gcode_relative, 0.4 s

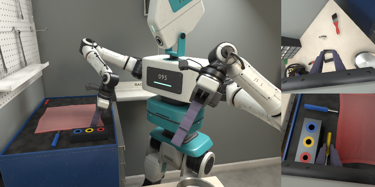R 389 -227 16, 32 -21 -93, -54 -84 0, 15. L 450 295 204, 61 -8 -79, -72 -47 -51, 32. Base. Camera 828 538 477, -67 -67 -32, -71 71 1

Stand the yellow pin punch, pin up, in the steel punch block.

T1 G91 G1 X1.0 Y2.2 Z33.5 A4.9 B1.2 C-3.6 S0.0
